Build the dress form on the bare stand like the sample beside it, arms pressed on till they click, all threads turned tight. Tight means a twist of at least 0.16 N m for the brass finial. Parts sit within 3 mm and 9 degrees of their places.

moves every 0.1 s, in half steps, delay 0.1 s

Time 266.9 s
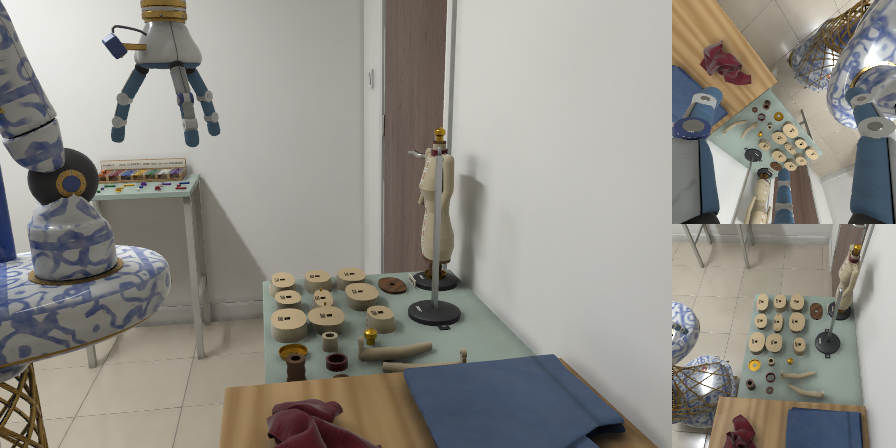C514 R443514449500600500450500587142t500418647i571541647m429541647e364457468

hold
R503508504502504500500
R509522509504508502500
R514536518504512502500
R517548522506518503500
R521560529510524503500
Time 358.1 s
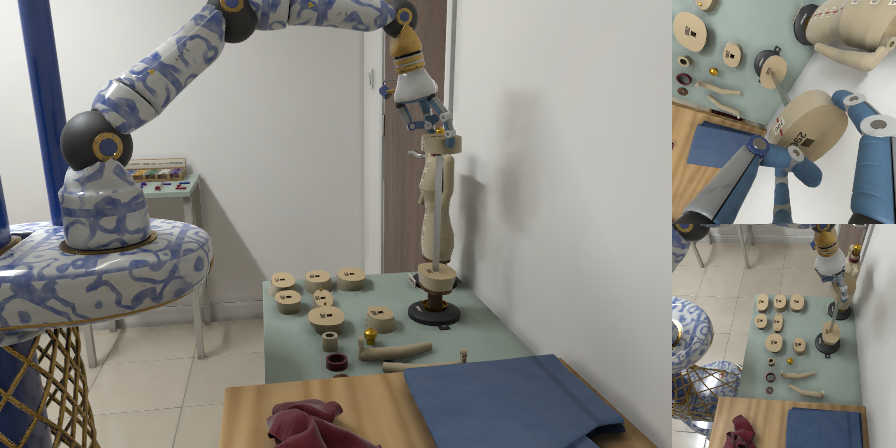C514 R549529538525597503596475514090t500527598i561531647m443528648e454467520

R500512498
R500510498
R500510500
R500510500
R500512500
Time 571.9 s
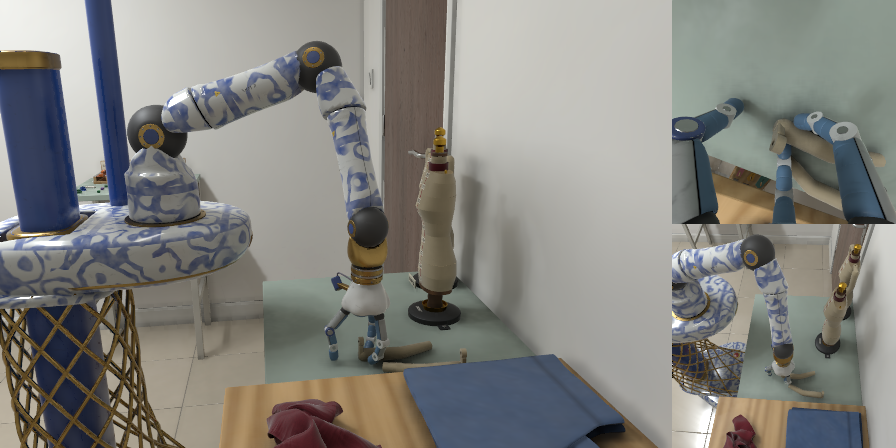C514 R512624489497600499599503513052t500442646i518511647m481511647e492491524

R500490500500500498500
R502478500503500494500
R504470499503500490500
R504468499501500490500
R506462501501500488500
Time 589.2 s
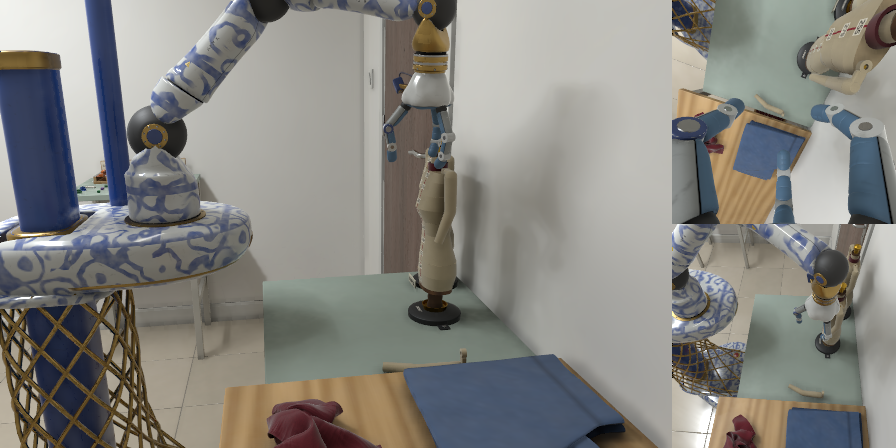C514 R541531499498599512600503494080t500442647i537521646m463521647e469457527

R498524482500538502500
R499524480500540502500
R500524484502538500500
R502528484502538500500
R500530484500538502500
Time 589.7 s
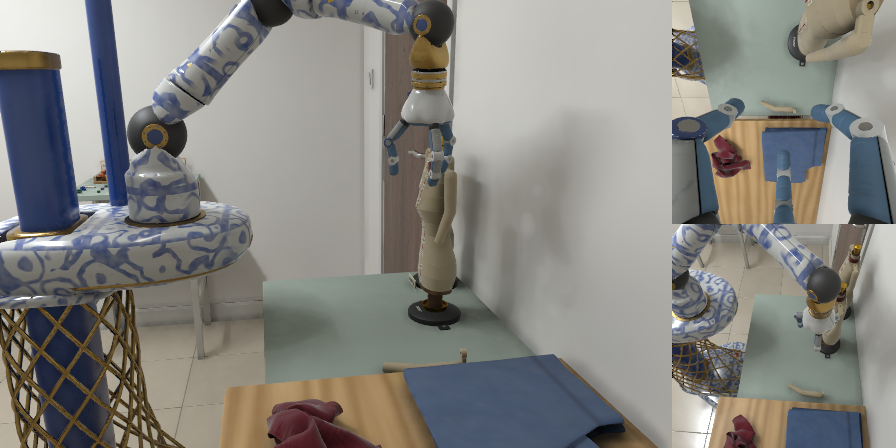C514 R541538495501599514591504459080t500442647i537521646m463521647e471459528

R502530486500538502500
R501530488500538500500
R503532488500538500500
R503534488502538500500
R505534491502538500500
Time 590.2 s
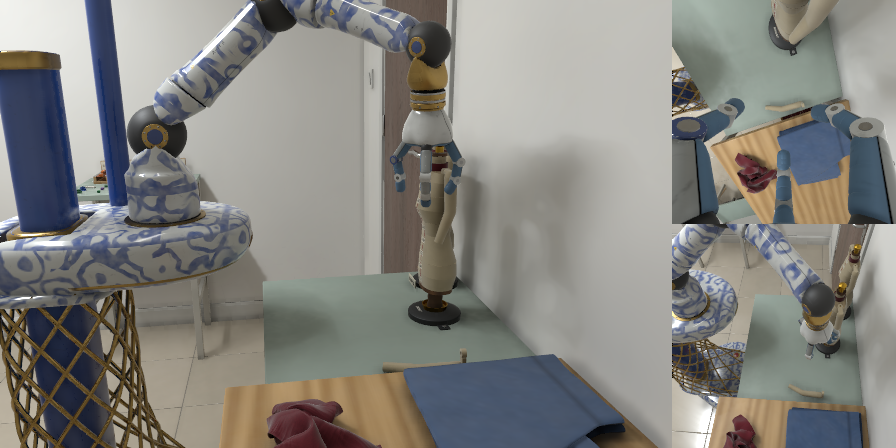C514 R542546491505599513571506430080t500442647i537521646m463521647e474462528

R505536491500540500500e515516512
R505538493500540500500e514518514
R507538493500538500500e513518512
R505538493500538500500
R505536493500538500500
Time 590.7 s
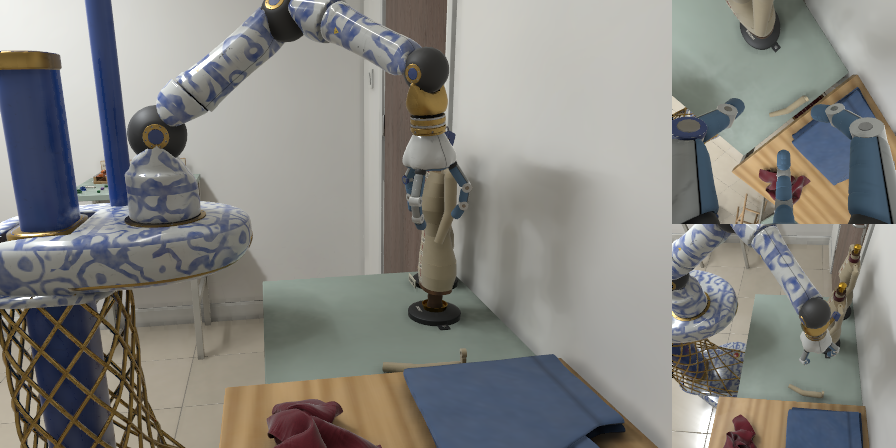C514 R543556489509599511542507409080t500442647i537521646m463521647e478466530

R507538493500538500500
R507538493500538500500
R507538493500538498500
R505538495500538498500
R505538495498538500500
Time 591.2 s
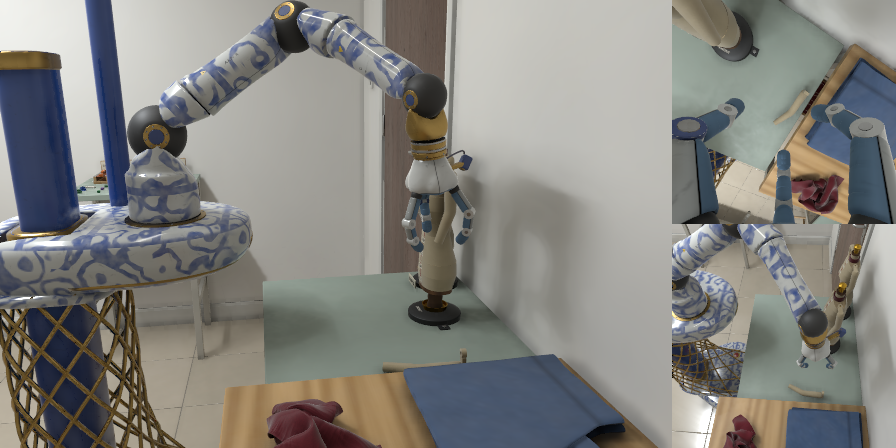C514 R545567487512599508507507401080t500442647i537521646m463521647e481471532

R507538493498540500500
R507538493500538500500
R507538493500538500500e516530514
R507538493498538500500e516532516
R507538493498538500500e514532514
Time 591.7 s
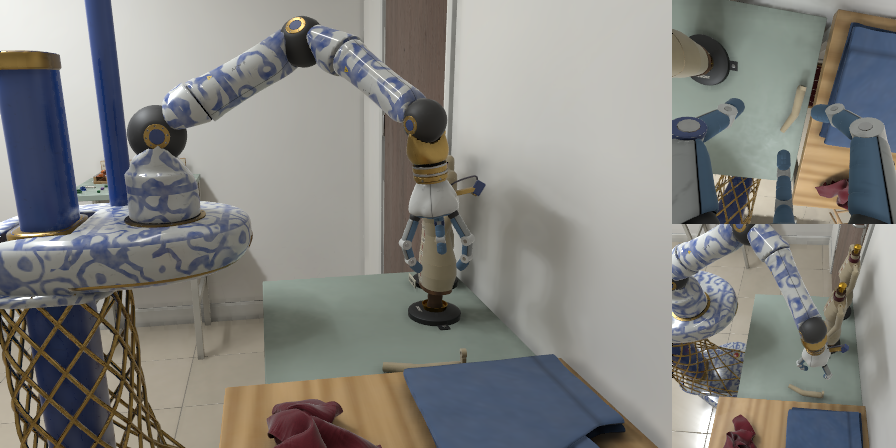C514 R547577485514599502472506404080t500442647i537521646m463521647e485478535

R505538493498538500500e515532512
R507538493498540498500e515532512
R507536495498540498500e513532512
R507538495500538500500e513536510
R507538493498538500500
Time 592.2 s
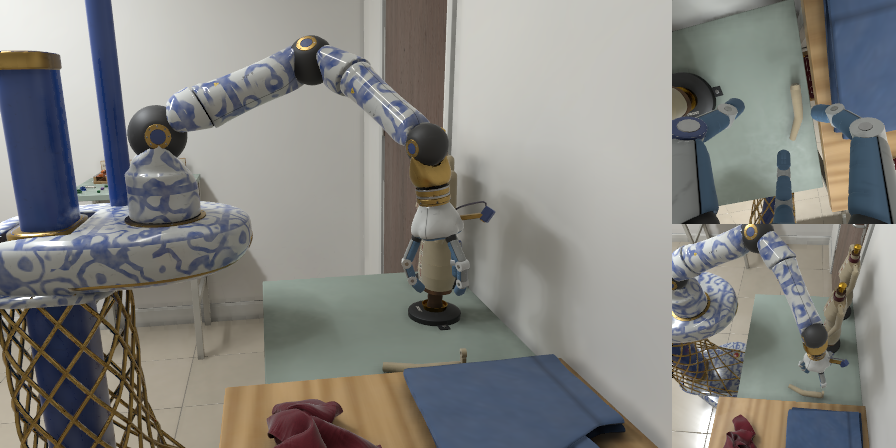C514 R549587483514599496440505420080t500442647i537521646m463521647e489487538

R507538493498538500500
R507538493498538500500
R507538493498538500500
R507538493498538500500
R507538495498538500500
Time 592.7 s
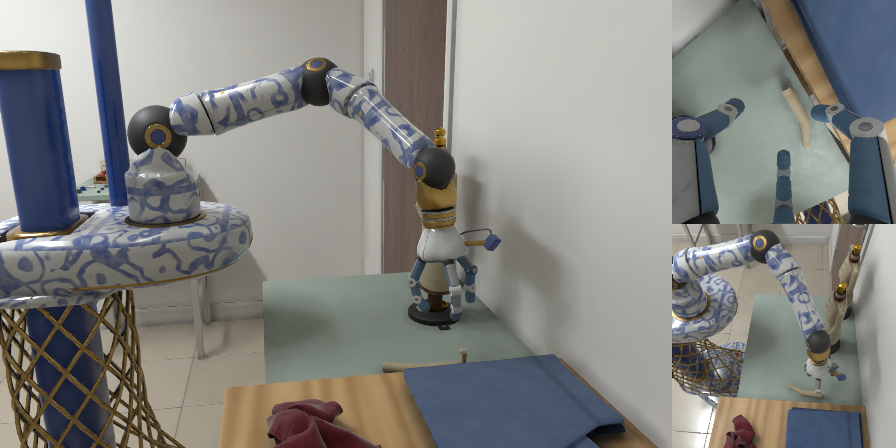C514 R551598481511599490416504446080t500442647i537521646m463521647e493497540

R507540495498538500500
R507542493498538500500
R507542493498538502500
R507544493498538502500
R507544495498534500500
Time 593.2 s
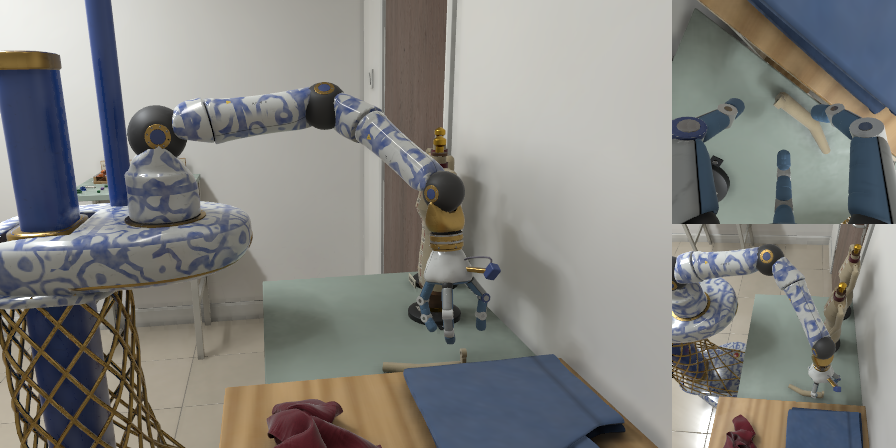C514 R552609479506599485402502479080t500442647i537521646m463521647e495510540

R504534497498524500500
R500516498
R500504500
hold
hold
R500520500500502500500
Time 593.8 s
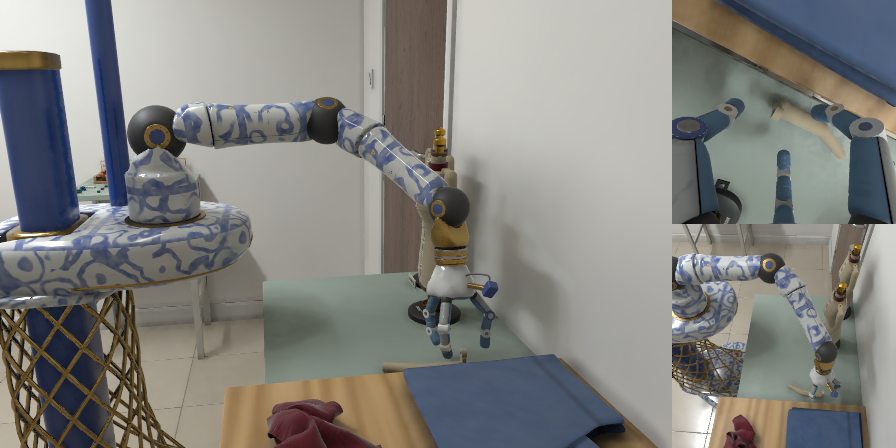C514 R553614478503599483400502493080t500442647i537521646m463521647e496517538

R500536500500504500500e502530496
R500530500e500526498
hold
hold
hold
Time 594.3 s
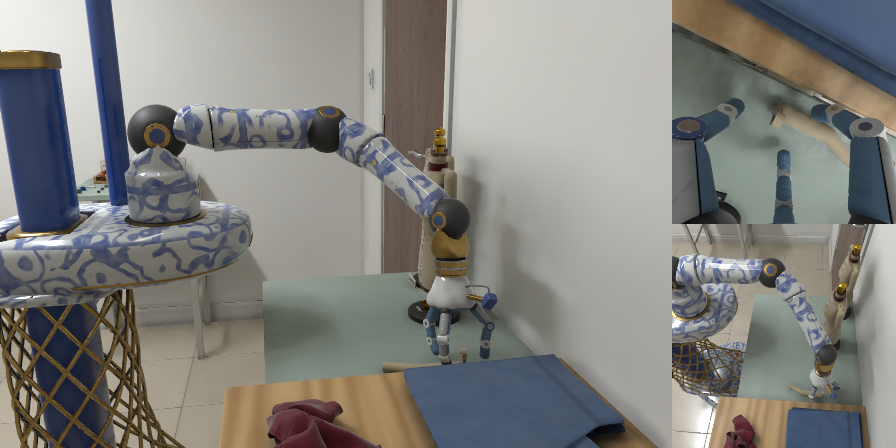C514 R553620478503599483400502495080t500442647i537521646m463521647e497521538

Ri494497501m506497500
Ri495497501
Ri495497501m506497501
Ri494497500m506497500
Ri493496500m506497500
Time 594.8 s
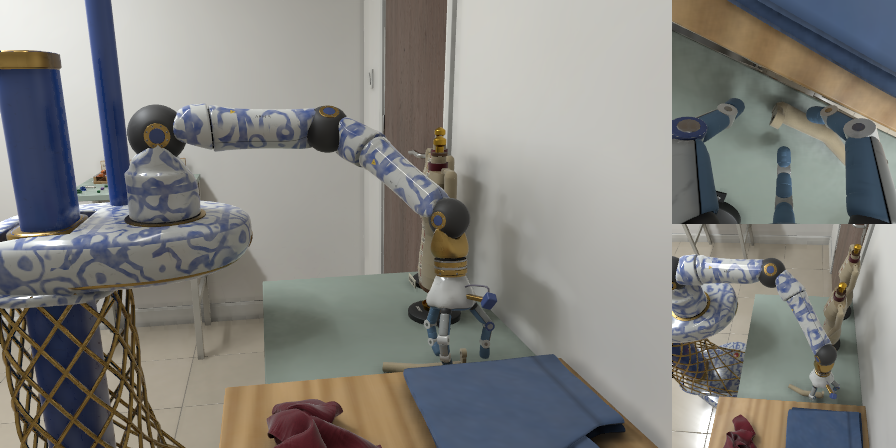C514 R553620478503599483400502495072t500442647i532518647m469518647e497521538

Ri493496499m506496499
hold
hold
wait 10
R500498498t500499500
R503498494498500498500
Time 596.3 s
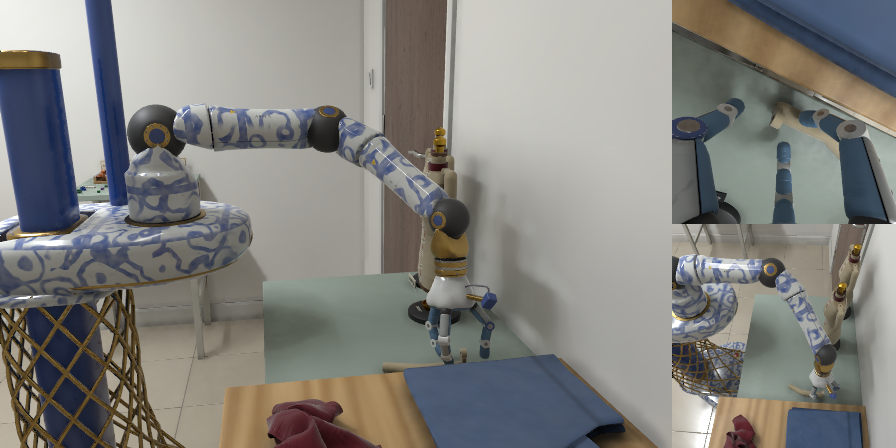C514 R553620478503599483400502495061t500442647i525514646m475514646e497521538

R503496490
R503496490496500500500
R503498490496500500500
R503500490496500498500
R501502492
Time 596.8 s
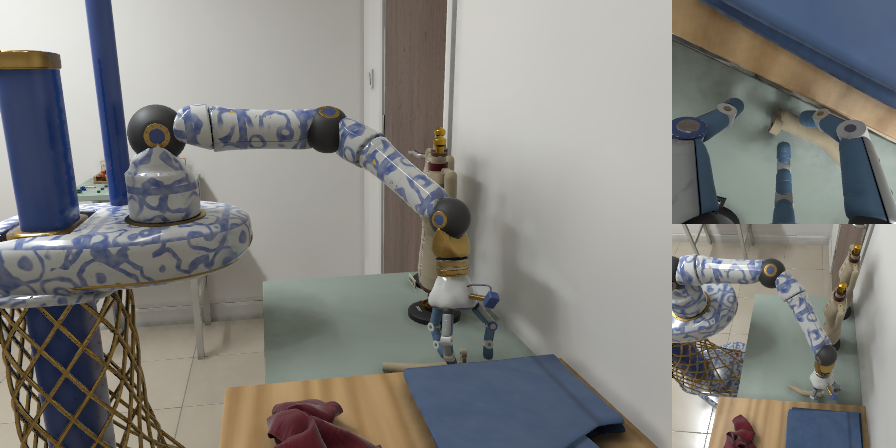C514 R554619476504598481400503495061t500442647i525514646m475514646e497521537

R500506496
R500510498
R500510498
R500510500
R500510500
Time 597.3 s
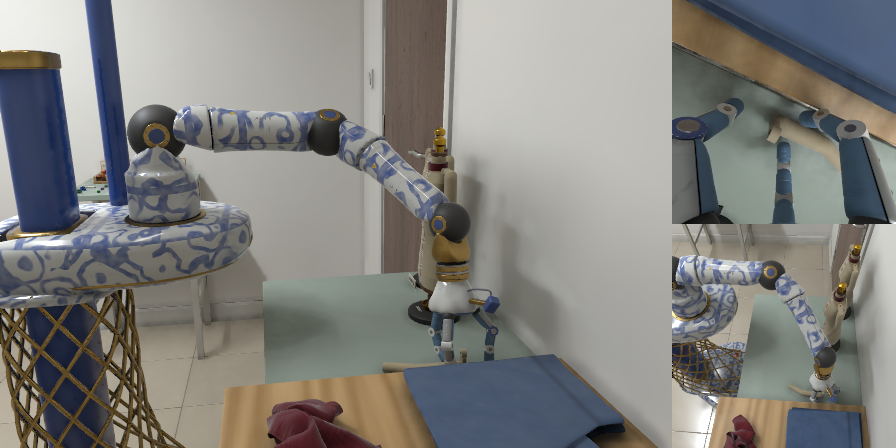C514 R554621475505598480400504495061t500442647i525514646m475514646e497523536

R500510500
R500510498
R500508500
hold
R500502500500500500500
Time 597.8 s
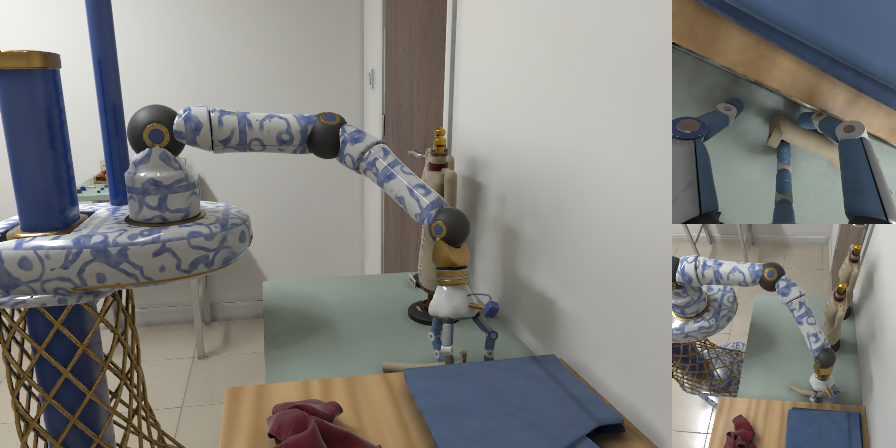C514 R554623475505598480400504495060t500442647i523514646m475514646e497524536

hold
hold
Ri500499501m501500501
Ri499499500m501500500
Rm501500500
Rm501500500
Ri500499500
hold
Rm501499501
hold
hold
Rm501499500
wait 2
Ri499500501m499500500
Ri499500500m501499500
hold
Ri499499500
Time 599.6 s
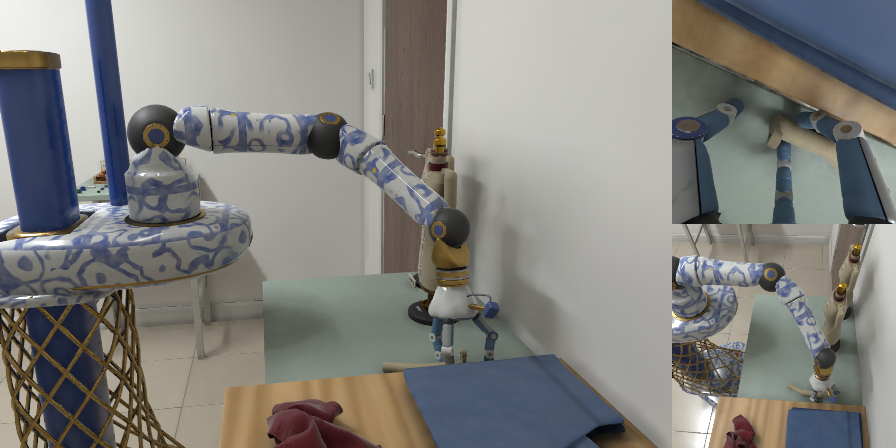C514 R554624475505598480400504495056t500442647i521512646m478512647e497525536

Ri499499500
hold
Ri499499500m501500500
Ri499499500
hold
Ri499500500
Ri499500500
Ri499500500
Rm501499500
Ri499499500
hold
Rm501499500
Ri498500500
Rm502500500
hold
Ri498501500m502501500
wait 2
R499500506t500501500i498500500
R498498514
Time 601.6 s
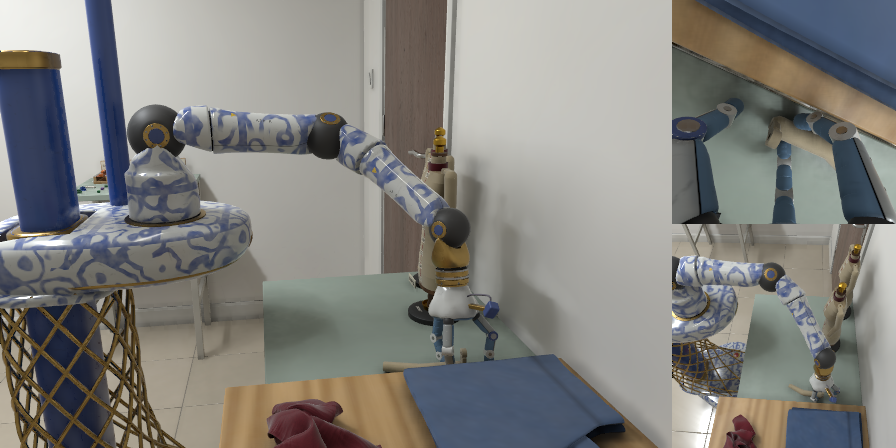C514 R554624475505598480400504495052t500442647i518511647m481511648e497525536

R498498516
R499500510504500500500m502499500
R500502504510500501500
R500502500516500502500
R502502498520500501500
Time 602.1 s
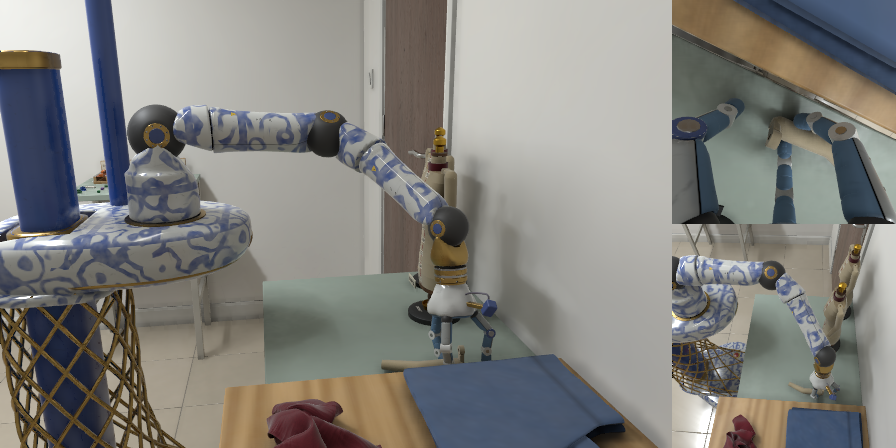C514 R554624478504598483400504495052t500442647i518511647m481512648e497523536

R502504496520500501500
R500504498518500500500
R500502498514500500500
hold
R500500498504500500500
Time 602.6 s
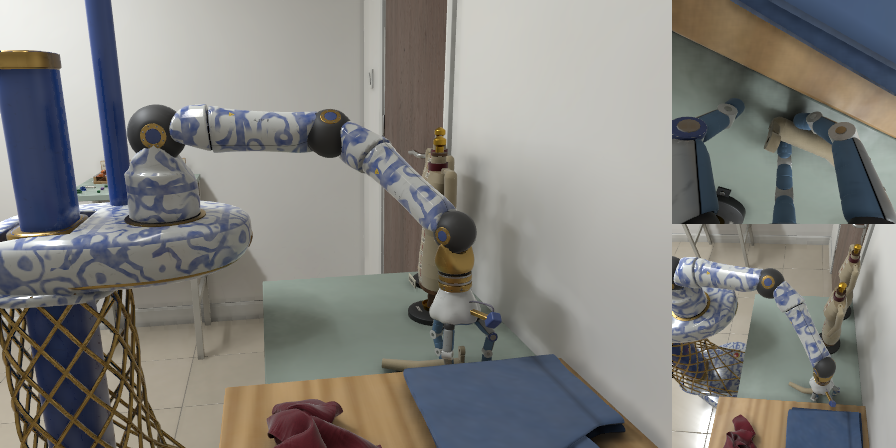C514 R554624478504600499400504495052t500442647i519511647m481512648e498522526

R500492500501500504500
R498482500499500506500
R496474500499500508500
R496470500500500512500
R494464499500500516500
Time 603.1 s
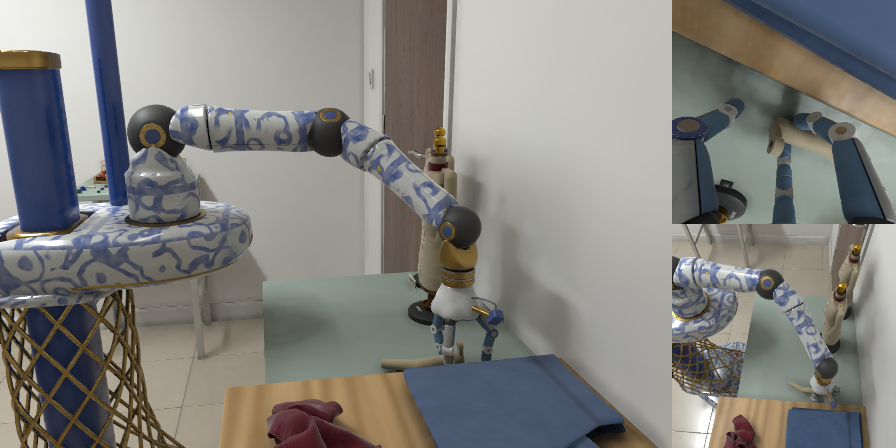C514 R554621478500600500400500495052t500442647i518511648m481511648e498522525

R490456499498500520500
R484452498497500522500e501500492
R480450498499500522500e501500490
R476448499501500522500
R474446499499500522500
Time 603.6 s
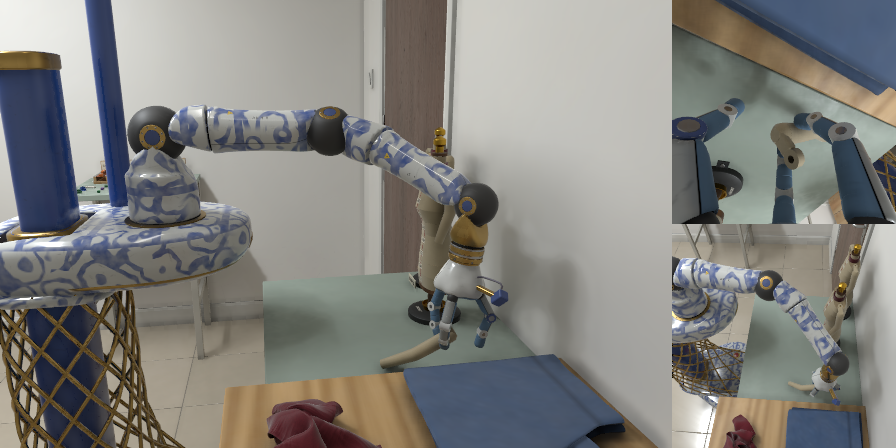C514 R550610477483598499402483496052t500442647i518511648m481511648e498521523

R470446498499500522500
R468446500499500522500
R466448500499500520500
R466450500499500520500
R468454498500500518500
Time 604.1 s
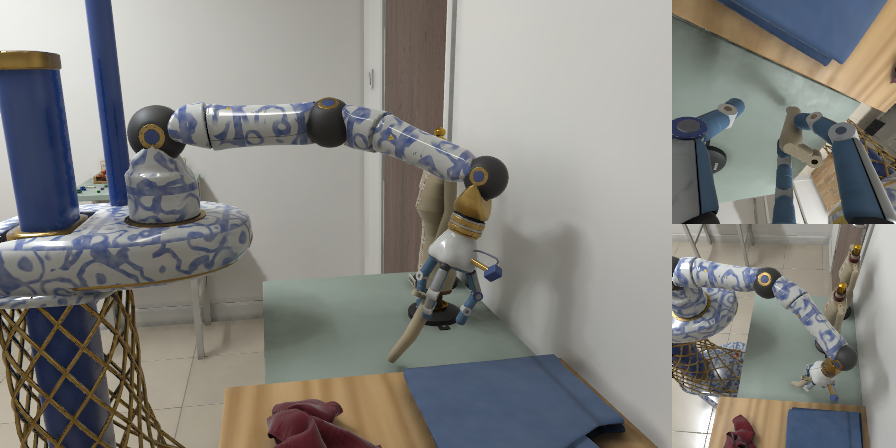C514 R541595477465593498407465496052t500442647i518511648m481511648e498516522

R474462499500500514500
R484476500
R494492499500500504500
hold
hold
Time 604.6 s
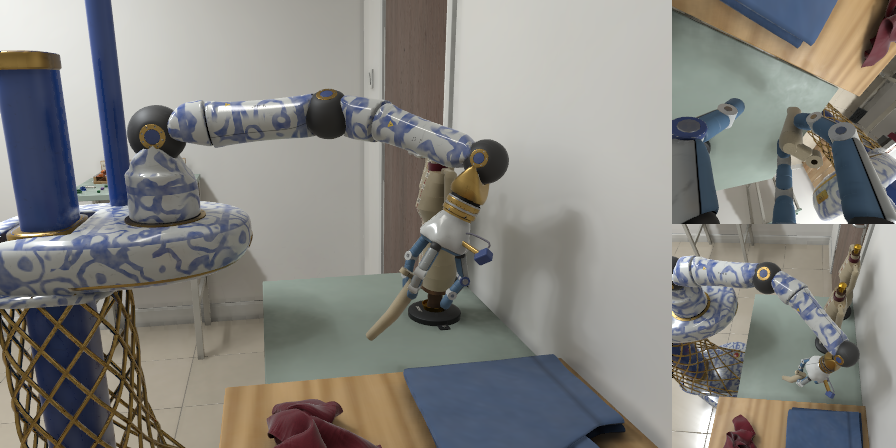C514 R536587477456590498410456496052t500442647i518511648m481511648e498513523

hold
hold
Ri494496498m506496498
Rm508495497
Rm507496498
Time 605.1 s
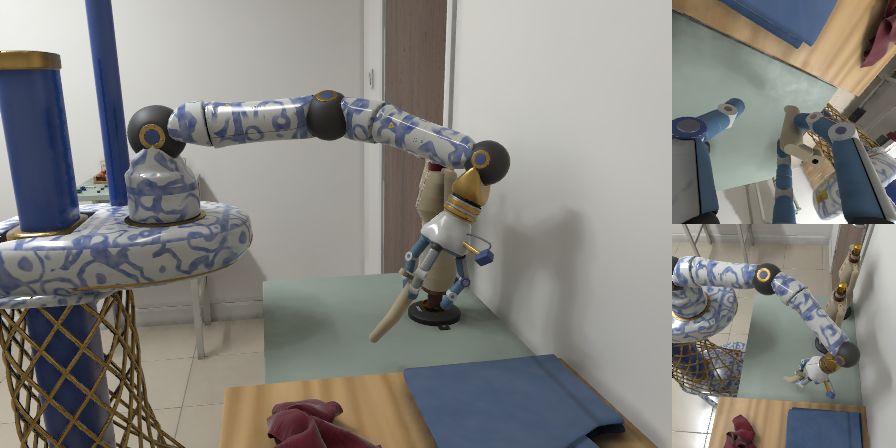C514 R536587477455589498411455496051t500442647i518510647m481511648e498513523

Ri494499499m507499498
Ri494500499m506501499
hold
hold
hold
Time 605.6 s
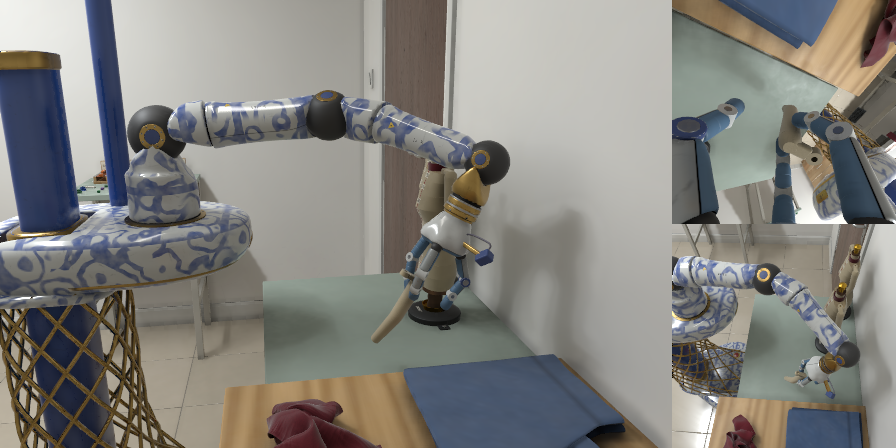C514 R536587477455589498411455496049t500442647i518509648m482509648e498513523

hold
R495488511500494498500
R493478525500486496500
R489466537501480494500
R489458543501476492500e482454578
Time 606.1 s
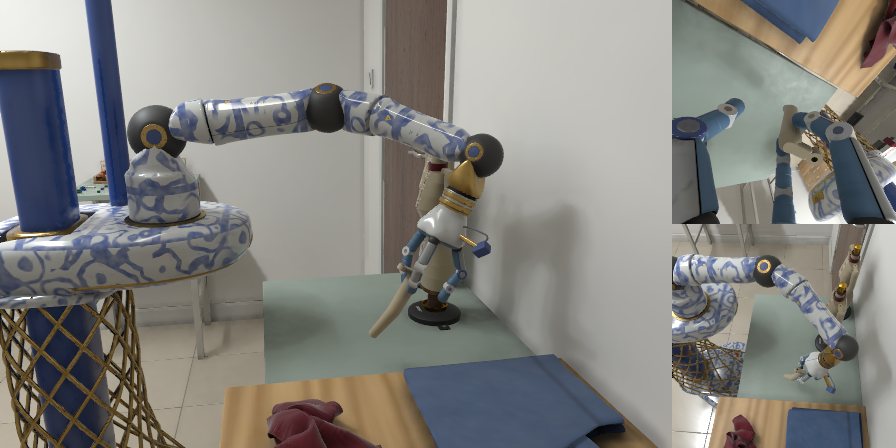C514 R535584480457590495410457490049t500442647i518509648m482509648e497510528

R486450551501470490500
R484444561503466490500
R482440562503464490500
R482440562505464491500
R482440562505464491500
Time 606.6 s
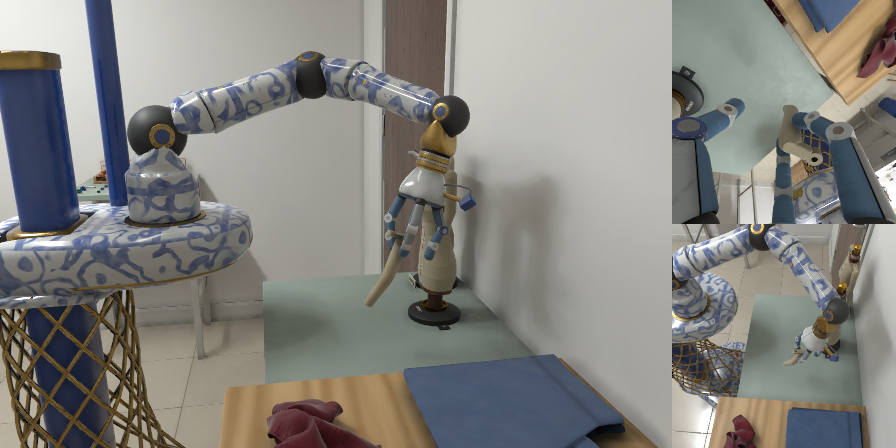C514 R531571494469594487413466463049t500442647i518509648m482509648e489494549

R482440562505464491500
R482442562507464491500e439442549
R484444563507464491500
R486446565509464493500
R488448565509466493500
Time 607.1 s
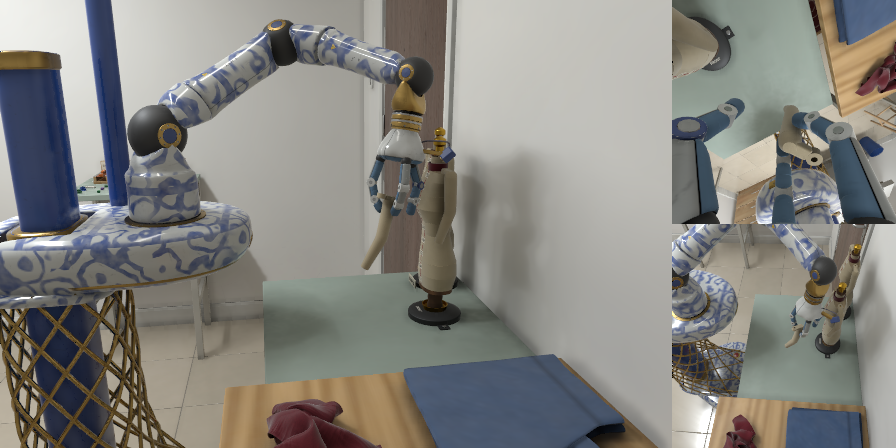C514 R528557510482597485426476437049t500442647i518509648m482509648e472477564

R492452567509466493500
R494458568511464493500
R497464570511464495500
R499468570511464495500
R505474575511464495500
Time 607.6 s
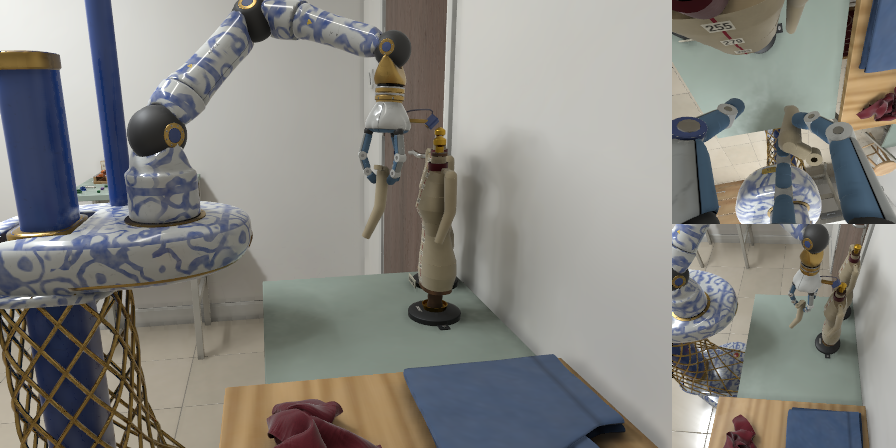C514 R526544530494599490453488413049t500442647i518509648m482510648e457464567

R507480575513464496500
R512488578512464498500e486492502
R516494581512464498500e495500505
R520496583514464498500e502504502
R522498579514466500500
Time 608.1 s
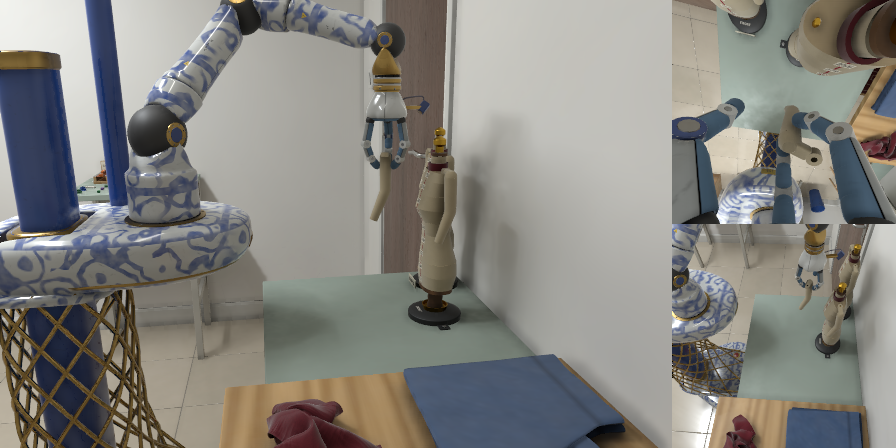C514 R529540551499600499484499401049t500442647i518509648m482510648e451460568

R531502570512470500500
R543504560510474499500
R553506543508482501500
R561506526504490500500
R567508512502496498500
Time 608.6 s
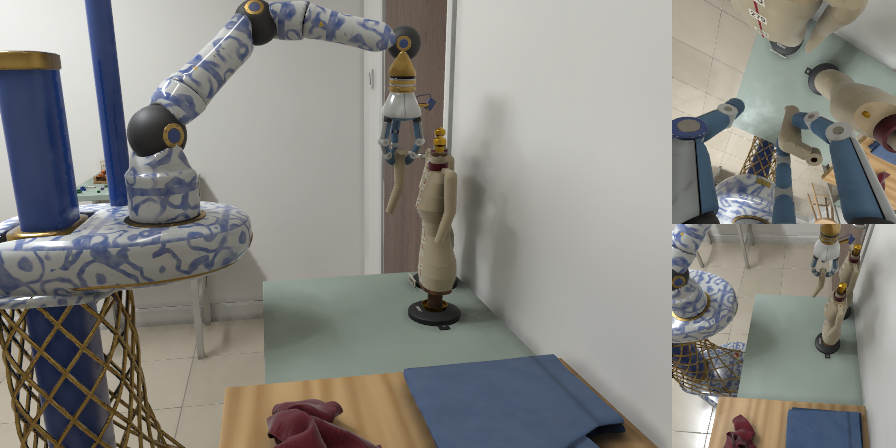C514 R538541566498600507507507400049t500442647i518509648m482510648e459466567

R568508505502498498500
R561506500
R551504498
R529502498
hold
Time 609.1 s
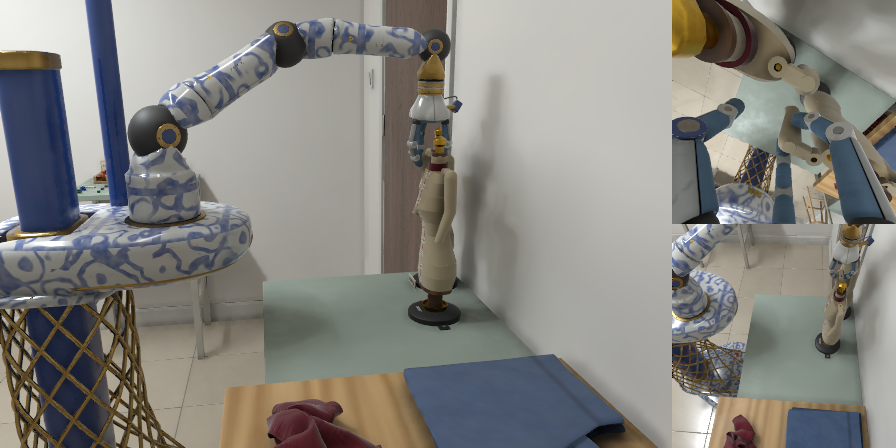C514 R555543568498600507509508401049t500442647i518509648m482510648e474478563

hold
hold
R498500486502502500500
R495502473504502500500
R494500467506500501500
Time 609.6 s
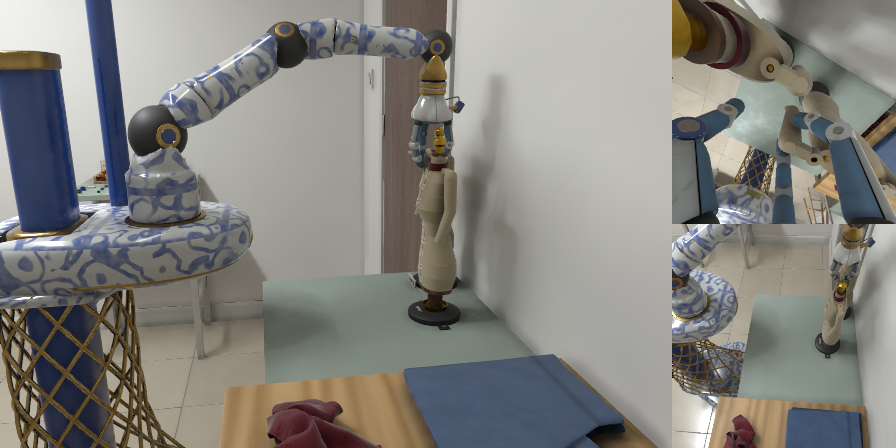C514 R555543566498600509508509401049t500442647i518509648m482510648e475478562

R494500469506500501500
R495502475
R496504483502502500500
R499506492
R500506498
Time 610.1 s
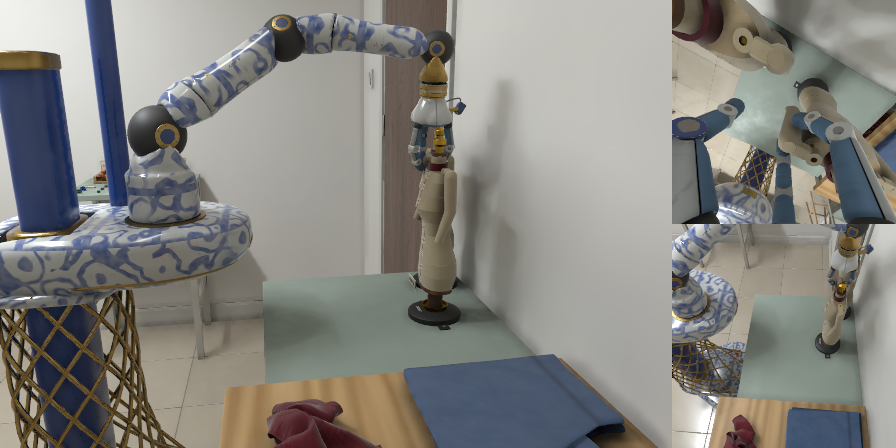C514 R554544560498599513507513401049t500442647i518509648m482510648e474475559

R498506500
R496504500
R498502500
hold
R504502500
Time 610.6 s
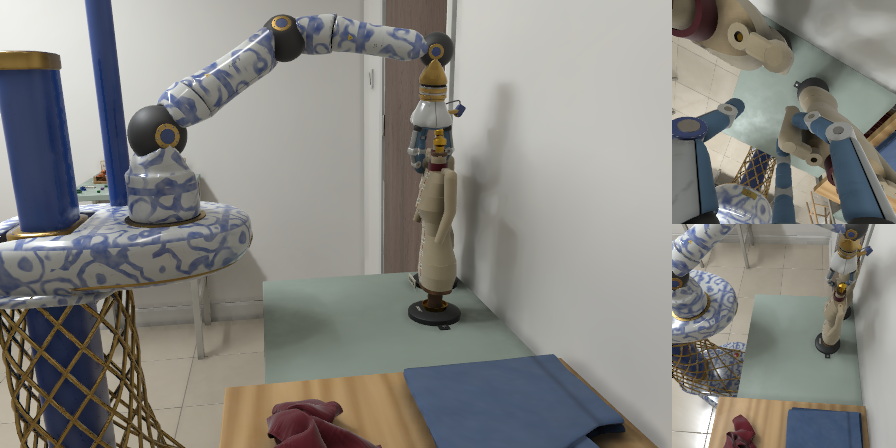C514 R554545560498599512507513401049t500442647i518509648m482510648e474475559

R504502500
R502502500
R498502500
R494502499
Re497500508
